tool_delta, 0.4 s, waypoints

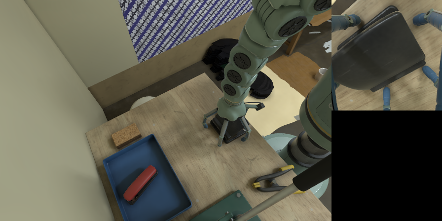R 144 762 379, 0 100 0, -88 0 -48, 140, tips 0 -77 191, 73 -24 191, 45 62 191, -45 61 191, -73 -24 191. Camera 774, -11 84 53, 99 13 0

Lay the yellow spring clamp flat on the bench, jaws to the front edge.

R503499420500500501501t500500500i500500500m500500500r500500500l500500500
